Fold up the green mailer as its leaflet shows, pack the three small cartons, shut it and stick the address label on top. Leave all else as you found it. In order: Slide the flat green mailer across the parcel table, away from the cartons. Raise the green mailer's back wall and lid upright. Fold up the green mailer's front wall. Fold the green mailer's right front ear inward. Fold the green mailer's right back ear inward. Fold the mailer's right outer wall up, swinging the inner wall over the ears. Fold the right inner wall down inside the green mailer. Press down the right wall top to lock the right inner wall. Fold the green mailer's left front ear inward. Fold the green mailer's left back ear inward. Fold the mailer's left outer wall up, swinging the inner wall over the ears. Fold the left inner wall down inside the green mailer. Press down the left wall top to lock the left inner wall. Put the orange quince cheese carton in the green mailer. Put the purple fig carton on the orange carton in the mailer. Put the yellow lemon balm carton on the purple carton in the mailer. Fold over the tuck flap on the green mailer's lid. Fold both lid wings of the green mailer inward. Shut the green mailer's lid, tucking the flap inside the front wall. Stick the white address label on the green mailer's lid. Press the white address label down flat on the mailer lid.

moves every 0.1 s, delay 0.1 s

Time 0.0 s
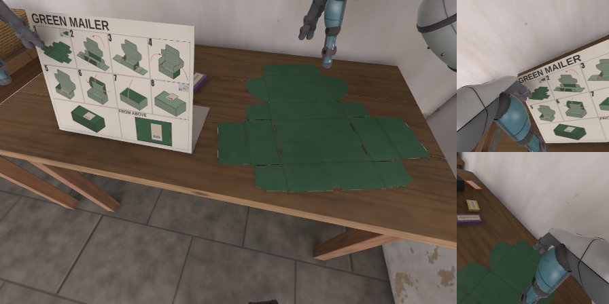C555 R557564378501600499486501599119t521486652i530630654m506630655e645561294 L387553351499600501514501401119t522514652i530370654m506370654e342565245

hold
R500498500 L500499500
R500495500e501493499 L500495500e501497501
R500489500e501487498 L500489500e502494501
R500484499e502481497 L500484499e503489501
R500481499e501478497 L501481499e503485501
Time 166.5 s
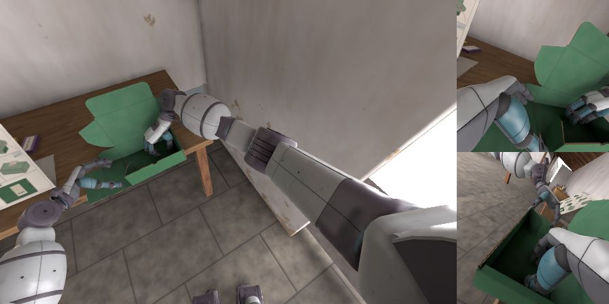C555 R424680379499600500415499448034t522531654i529585654m505586655e529608326 L377669340566555550562497421108t521511652i530382655m506382654e397642182

L476491448496492494500t501492501
L483496446495491493500
L490499444494491493500t500498500
L496503443494491493500
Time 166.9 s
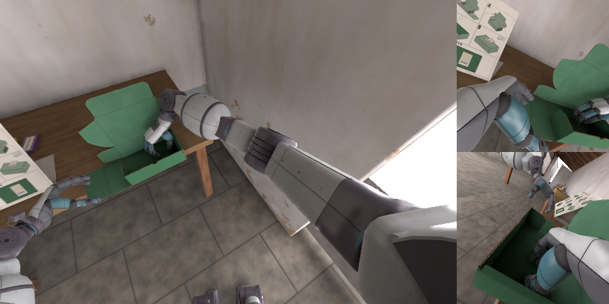C555 R424680379499600500415499448034t521531653i529585654m505586655e528608326 L368665318565553555570487430100t522502654i530382655m506382654e401635164

L501508445494492493500
L507523458495494494500
L512537474497496496500e531502485
Rt500499500 L517548492498498498500e528510499
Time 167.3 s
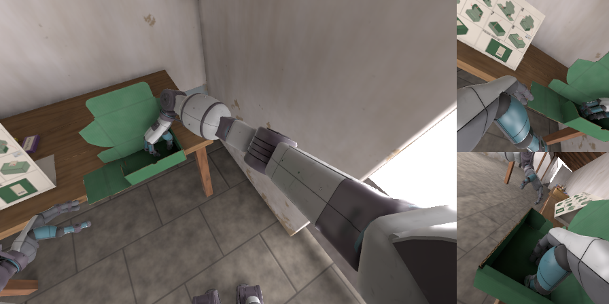C555 R424680379499600500415499448034t521531653i529585654m505586655e528608327 L369671299564551558575476439100t522502653i530382655m506382654e413632151

L517549504499499499500
L511540517
L503528527
L496514534
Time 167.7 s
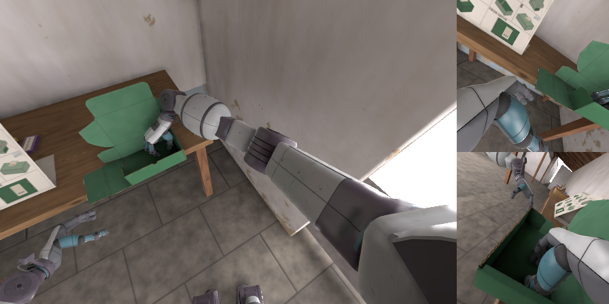C555 R424680379499600500415499448034t521531653i529585654m505586655e528608326 L375688301564550558576475440100t522502653i530382655m506382654e417638157

L494506534
L494501522
L498500509
Rt499500500
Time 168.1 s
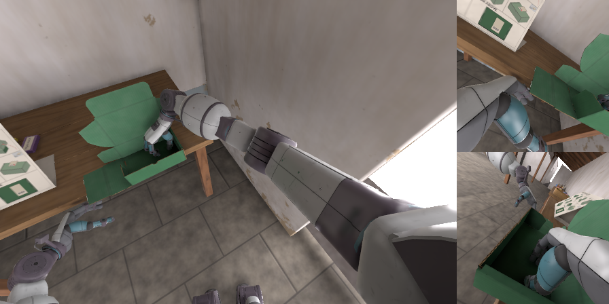C555 R424680379499600500415499448034t522531653i529585654m505586655e528608326 L373690311564551558575474440100t522502653i530382655m506382654e414641164

hold
hold
hold
Rt500500501
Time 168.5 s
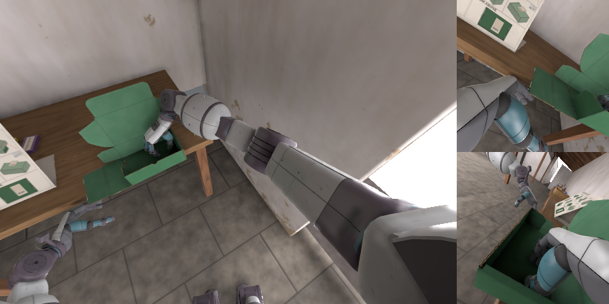C555 R424680379499600500415499448034t521531653i529585654m505586655e528608326 L373690312563551558576475440100t522502653i530382655m506382654e414641164

L499501501
hold
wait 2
L503501482t500497500i500503500m500504500
L506498464t500494500i500506500m500507500
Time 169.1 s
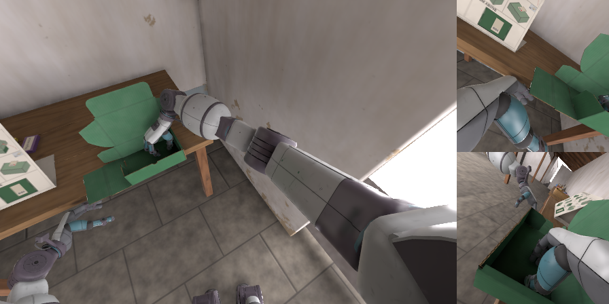C555 R424680379499600500415499448034t522531653i529585654m505586655e528608326 L373690310563551558576475440099t522502653i530382655m506382654e415640163

L502486460t500491500i500509500m500510500
L494470472t500489500i500511500m500511500
L487460485t500490500i500504500m500505500
L483458495500501500500t500497500i500504500m500505500e484487490
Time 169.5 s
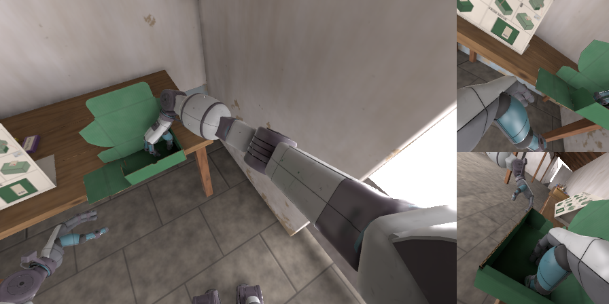C555 R424680379499600500415499448034t521531653i529585654m505586655e528608327 L373682297563551558576475440078t522492653i530393655m506393654e415633151

Rt500499500 L481460507501504501500t500497500i500503500e476492502
L481467520502507504500m500502500e467496513
L483482537503511507500t500487500i500509500m500504500e460502529
L486496551505514509500t500499500i500501500m500501500
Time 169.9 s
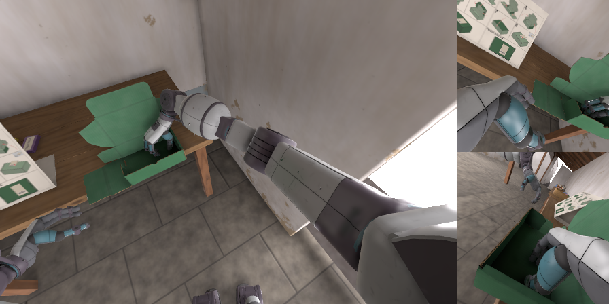C555 R424680379499600500415499448034t521530653i529585654m505586655e528608326 L366667301564553555573479435071t522488653i530396655m506396654e403631155

L487503559506515510500t500494500i500505500m500503500
L487505559505515511500t500505500i500497500m500499500
Rt500500501 L488505556505513509500
L488505554504510507500
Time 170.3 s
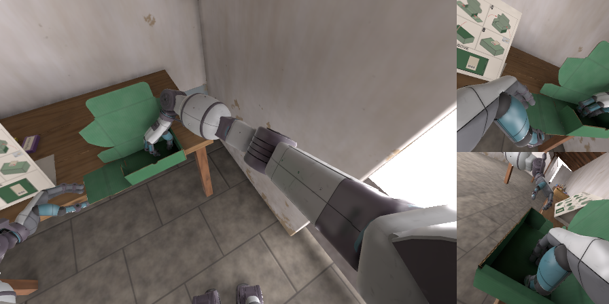C555 R424680379499600500415499448034t521531653i529585654m505586655e528608326 L361668323568558545559494420065t522484654i530399655m506398654e388634178

L487507551503506505500
L486508549502503503500
L486509547501501500500
L489509545501500499500
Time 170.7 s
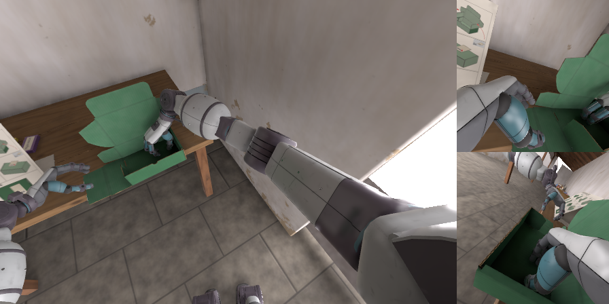C555 R424680379499600500415499448034t521531654i529585654m505586655e528608326 L355671346569560541552500414069t522486654i530397655m506397654e381637199

Rt500499500 L500508538502500497500
L514507529503499495500
L525506521504499494500
L529504514504499494500
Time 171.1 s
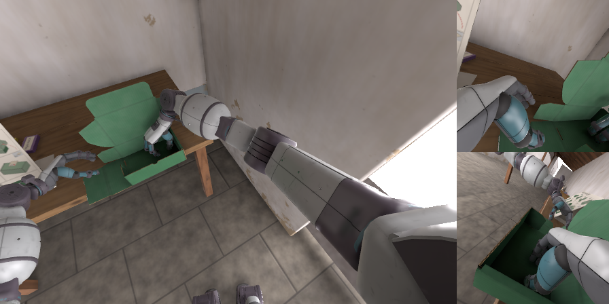C555 R424680379499600500415499448034t522531653i529585654m505586655e528608326 L358672358572555543551500414069t522486654i530397655m506397654e384640211

L527503500
L524502485501498498500
L525502476500495500500
L530502475499492501500
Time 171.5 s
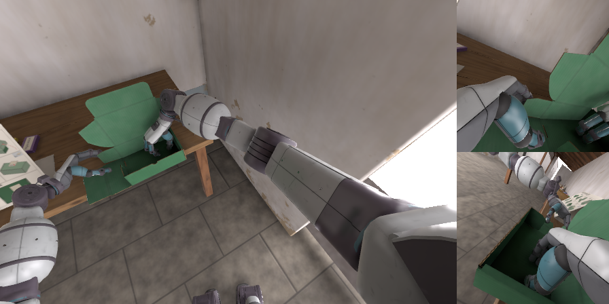C555 R424680379499600500415499448034t522531653i529585654m505586655e528608326 L368673356573550546553500415069t522486654i530397655m506397654e391643203

Rt499499501 L536501483498491503500
L540500494497491503500e532511477
L540500507497490503500e543517494
L538501516497488502500i500503500
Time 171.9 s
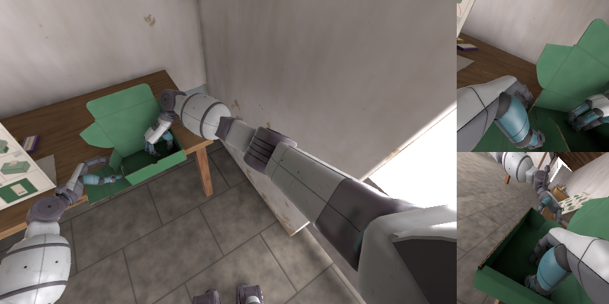C555 R424680379499600500415499448035t521530654i529585654m505586655e528608327 L383673351564554554564500423070t522486654i530395655m506397654e404648193

L534501523498487502500
Rt499500500 L530502527498485501500e564522526
L523502528499484501500t500501499e559517528
L516501527499485500500t500502499e552512528
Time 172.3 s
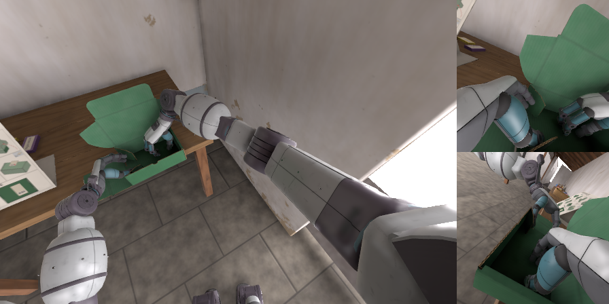C555 R424680379499600500415499448034t521531653i529585654m505586655e528608327 L395673359551557564578500437068t522486654i530398655m506397654e429656201

L508501518500490500500e533507520
L503502509e515503509
Li500499499e504501502
hold
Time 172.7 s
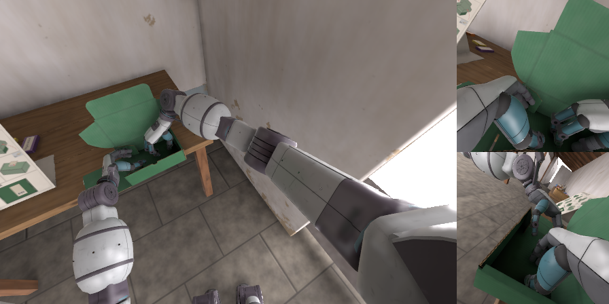C555 R424680378499600500415499448034t521531653i529585654m505586655e528608326 L397673364544557570585500447069t522488653i530399655m506397654e437658206

Rt500499500 Li500498499
Lt499500501i500497500
hold
Li500497501
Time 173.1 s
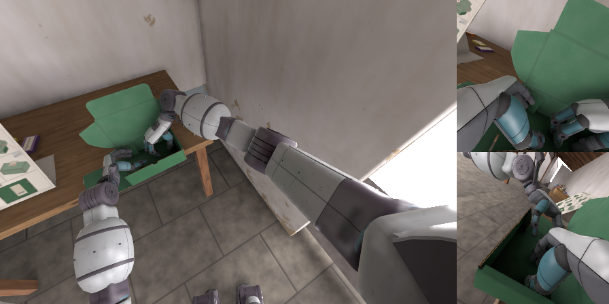C555 R424680379499600500415499448034t521531653i529585654m505586655e528608326 L397673365544557570585500447070t521488653i530398654m506397654e437658206

hold
L495501497500503500500t500503500i500495501m500497500e490498495
L485501486500510500500t500507500i500491500m500493500e465493484
L474500475500517500500t500512499i500487499m500490500e443488476
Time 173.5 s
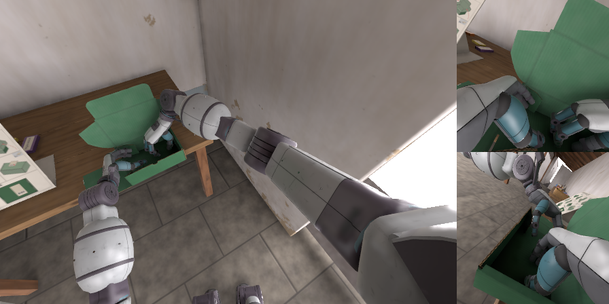C555 R424680379499600500415499448034t521531653i529585654m505586655e528608326 L396673364546557568583500444073t521489654i530395655m506396654e432657204

Rt499498501 L468499470500520500500t500516499i500484499m500489500e428480471
L467497468500520499500t501516498i500485498m500491500e423473470
L466494465500517498500t501513499i500489499
L465494460499511497500i500500501e442468465
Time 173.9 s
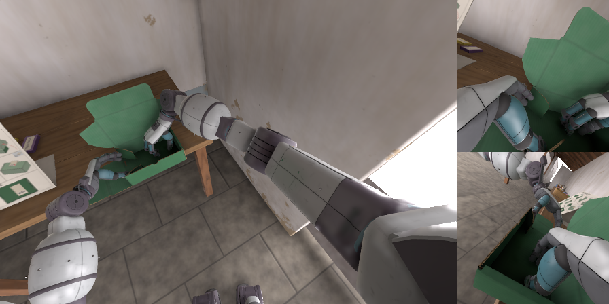C555 R424680379499600500415499448035t522530653i529585654m505586655e528608326 L386672351562557554566500425104t521505653i530377654m506384654e404647192

L466490456498503495500t500504499i500506501e462472461
L468488454497497494500t500495501e483478459
L472489451497493493500t500492501i500504500e499483457
L478493448496492493500e509485455
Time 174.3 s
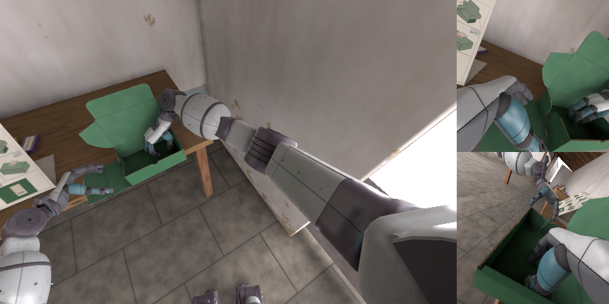C555 R424680379499600500415499448034t521530653i529585654m505586655e528608326 L372667333566555551564494423106t522508652i530381654m506382654e395638176

L486499444495492493500
L493501444494491493500
Rt499499501 L498505443494491493500
L503512449494492493500
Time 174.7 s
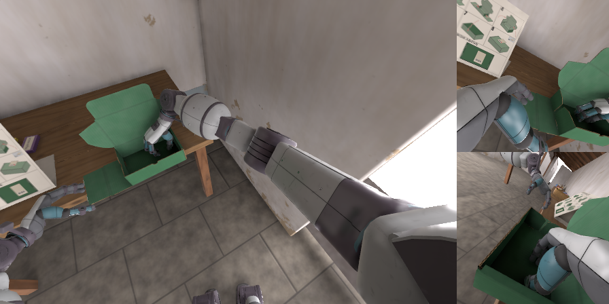C555 R424680379499600500415499448034t521531653i529585654m505586655e528608326 L367666310565552556572483433100t522503653i530381654m506382654e403632156

L509527463495494495500
L514541481497496497500
L517549497
L515548508499500499500
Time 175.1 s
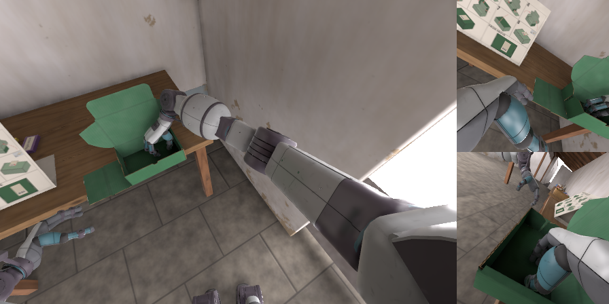C555 R424680379499600500415499448034t521531654i529585654m505586655e528608327 L371677297563551558576475440100t522503653i530381654m506382654e413632150

Rt500499500 L509536521
L501522529
L495510535
L493504531
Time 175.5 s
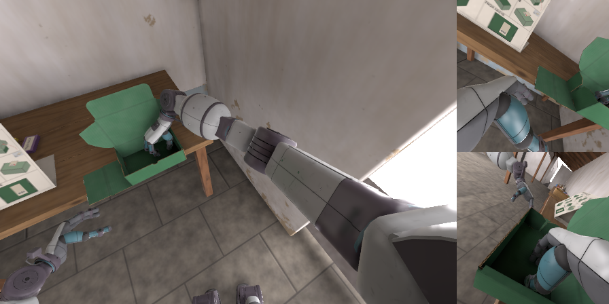C555 R424680379499600500415499448034t521531653i529585654m505586655e528608326 L374690307564551558575474439100t522503653i530381654m506382654e413638160

L496501518
L498501505
L500501500
hold
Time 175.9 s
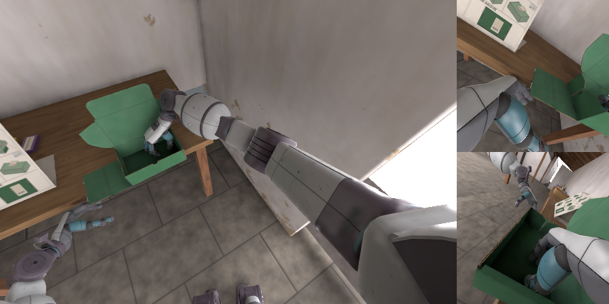C555 R424680379499600500415499448034t521531653i529585654m505586655e528608326 L373690311564551558575474440100t522503653i530381654m506382654e411639163

L499496501500501501500t500497500i500504500m500503500
L496484502502503503500t500493500i500507500m500506500e494497498
L493473502504507505500t500490500i500510500m500510500e486493497
L491469503505511507500t499489500i500511500m500511500
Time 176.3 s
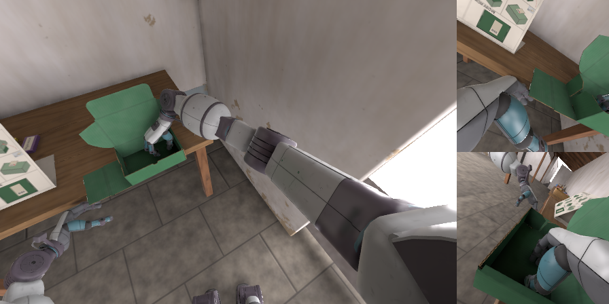C555 R424680378499600500415499448034t522531653i529585654m505586655e528608326 L372686311564552557574477437091t522498653i530386654m506386654e409638162

L491471506507514509500t499489500i500511500m500511500
L493476508508514510500t500489500i500511500m500511500
L495478510509514510500t500490500i500511500m500511500
L497479512510514510500t500490500i500510500m500510500
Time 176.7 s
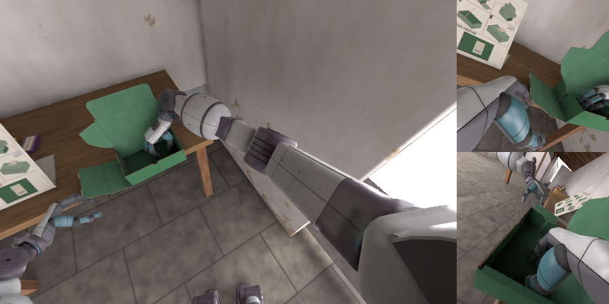C555 R424680379499600500415499448035t522530653i529585654m505586655e528608326 L369675313567555550563493423064t521485653i529400654m506400654e399634164

L499480513511514510500t500492500i501505500m500505500
L499480514511514510500t500498500i501503500m500504500
L500481515511513510500t500498500
L502484516511513510500t500498500i500503500
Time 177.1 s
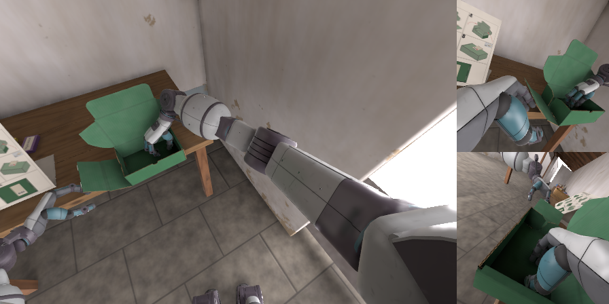C555 R424680379499600500415499448034t521531653i529585654m505586655e528608326 L369666318568558545546514412049t521477653i530408654m506408654e395636171

L505486517511513510500t501488498i500508499m500504499
L506487518510513510500t501481497i500512498m500506499
L506487518510513510500t500501500i500497500m500499500
L506487518511513511500i500492501
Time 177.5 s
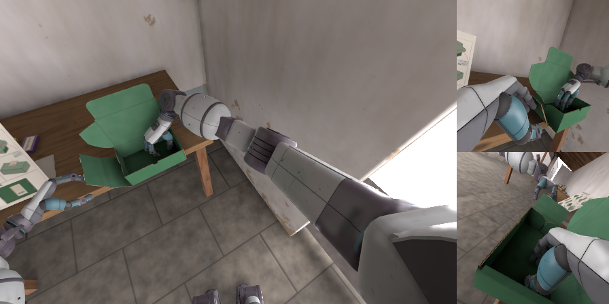C555 R424680379499600500415499448034t521531653i529585654m505586655e528608326 L371660324567562542527533409029t522464651i530418653m506413654e393638180

L508487519511513511500i500488502
L513489523510513511500i500492501
L518490526509513511500
L521491528509513511500
